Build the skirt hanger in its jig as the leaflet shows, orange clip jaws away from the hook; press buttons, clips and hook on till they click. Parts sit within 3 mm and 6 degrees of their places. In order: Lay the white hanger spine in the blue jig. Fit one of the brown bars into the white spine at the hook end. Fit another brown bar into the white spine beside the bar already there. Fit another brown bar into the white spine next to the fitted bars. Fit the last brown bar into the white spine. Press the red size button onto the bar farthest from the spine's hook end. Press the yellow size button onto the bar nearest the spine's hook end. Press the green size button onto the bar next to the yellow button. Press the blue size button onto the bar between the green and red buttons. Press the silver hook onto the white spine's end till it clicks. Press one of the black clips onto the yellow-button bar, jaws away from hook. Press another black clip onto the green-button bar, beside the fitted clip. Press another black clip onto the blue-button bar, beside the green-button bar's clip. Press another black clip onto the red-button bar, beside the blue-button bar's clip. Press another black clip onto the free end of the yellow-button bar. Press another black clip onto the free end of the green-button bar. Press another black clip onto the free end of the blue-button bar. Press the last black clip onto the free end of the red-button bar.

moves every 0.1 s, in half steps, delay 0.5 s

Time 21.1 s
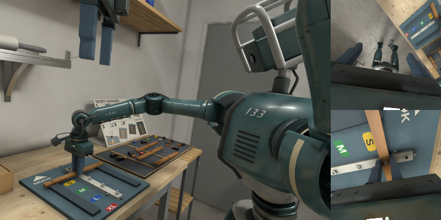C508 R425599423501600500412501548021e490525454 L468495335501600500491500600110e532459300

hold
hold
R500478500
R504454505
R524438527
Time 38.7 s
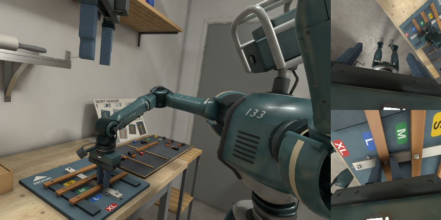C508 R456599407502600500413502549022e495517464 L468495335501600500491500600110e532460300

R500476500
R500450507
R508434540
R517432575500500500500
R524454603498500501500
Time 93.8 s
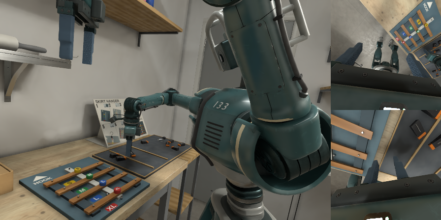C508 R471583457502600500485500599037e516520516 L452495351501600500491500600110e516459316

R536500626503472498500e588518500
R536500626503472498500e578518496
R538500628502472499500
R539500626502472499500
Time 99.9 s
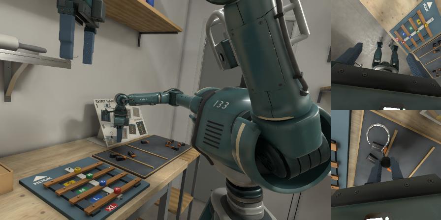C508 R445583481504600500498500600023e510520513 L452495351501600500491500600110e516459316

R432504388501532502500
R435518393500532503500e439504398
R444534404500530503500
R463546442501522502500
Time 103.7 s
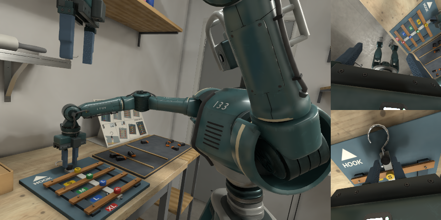C508 R414594429503600500551499586030e475525469 L452495351501600500491500600110e516459316

hold
R500502500
R500512500
R500526500
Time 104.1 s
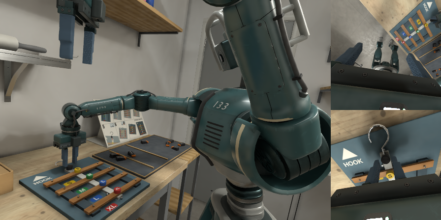C508 R414594429503600500551499586023e475525469 L452495351501600500491500600110e516459316

R500534500
R501544502
R501546502
hold
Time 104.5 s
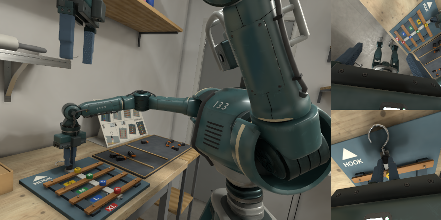C508 R414594429503600499551499586013e475526469 L452495351501600500491500600110e516459316

hold
hold
hold
R500514500
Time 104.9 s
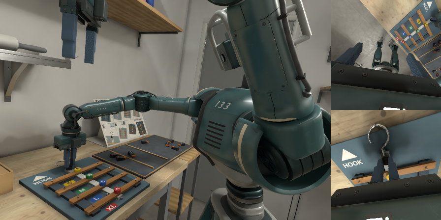C508 R414596429502600499551500586013e475526469 L454495351500600500491500600110e516459316

R500490500
R500484500
hold
hold
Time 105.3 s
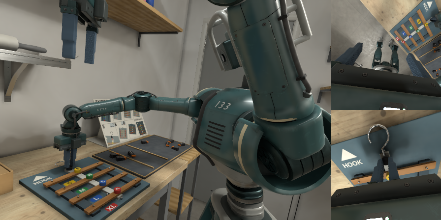C508 R414596429502600500551499586013e474526469 L454495351500600500491500600110e516459316

hold
hold
hold
R505478506500498500500
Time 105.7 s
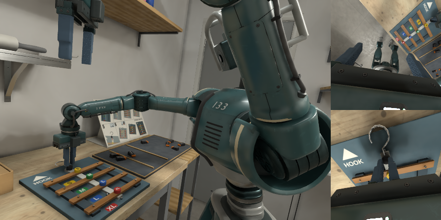C508 R414593429503600500551499586013e474525469 L453495351500600500491500600110e516459316

R515460516500492500508
R540460545500470500500
R567472574500444503514
R581486592500430503500
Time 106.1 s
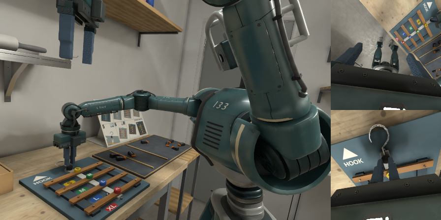C508 R414594429503600500551499586013e475525469 L452495351501600500491500600110e516459316

R586498595500426500507
R585500594499424498500
R585502594500424500500
R586506593498426501500
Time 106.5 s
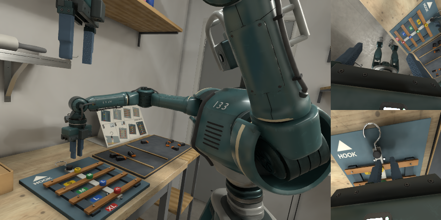C508 R425585441501600500524499597029e481520484 L452495351501600500491500600110e516459316

R579514586499432498500
R558524562499448498500
R530532532499470498500
R513522513502486499500
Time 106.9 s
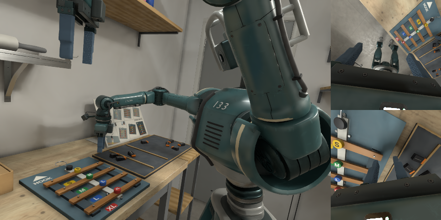C508 R441585459500600500474500596036e500520506 L452495351501600500491500600110e516459316

hold
R500500500500500500500
hold
R497504500
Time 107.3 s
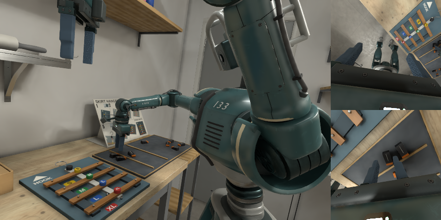C508 R454590473500600499439501579036e515522515 L453495351501600500491500600110e516459316

R499520498
R500538500
R500544500e489502496
R500540500499502498500
R500528500
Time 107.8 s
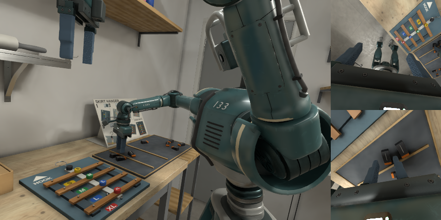C508 R454591473500600499437501578036e515522516 L452495351501600500491500600110e516459316

R500520500
hold
R500502500
R502500499500500500477
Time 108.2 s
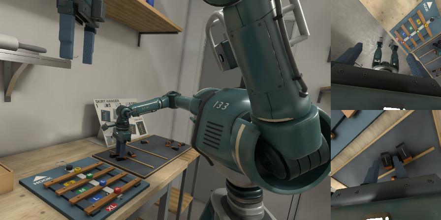C508 R454600473501600499438501578036e513523515 L452495351501600500491500600110e516459316

hold
hold
hold
hold
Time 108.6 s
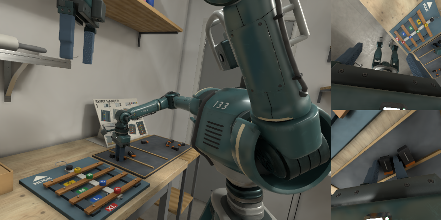C508 R454602473501600499438502579036e513524514 L452495351501600500491500600110e516459316

hold
hold
hold
R498476501
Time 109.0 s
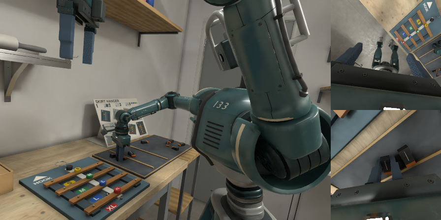C508 R454602473501600499438502579022e513524514 L452495351501600500491500600110e516459316

R496448495500504500500
R485426471500520500500
R468422442500538500500
R450444412502546499500
R439476395502548499500e409482434
R435492386500550500500
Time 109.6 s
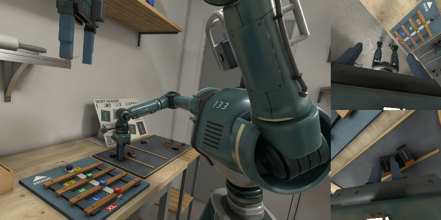C508 R454597473501600499439502579021e513523515 L452495351501600500491500600110e516459316

R435496386500548503500
R437500385500548503500
R435502386498550501500
R434502384500550500500
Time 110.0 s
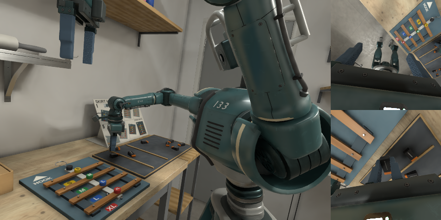C508 R442585452501600499472501596021e499519505 L452495351501600500491500600110e516459316

R436502388500548500500
R436508388500548503500
R443518400500546503500
R460532432501534502500
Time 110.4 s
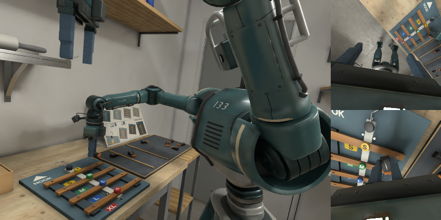C508 R430584430501600499505501600021e481519484 L452495351500600500491500600110e516459316

R478540469501520502500
R491530492
R498510501498502501500
hold
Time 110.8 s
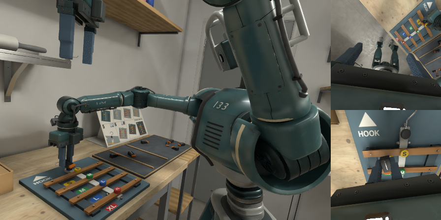C508 R416586405501600499540500592021e471522455 L452495351500600500491500600110e516459316

hold
R498508501
R496514501500498497500
R497516500
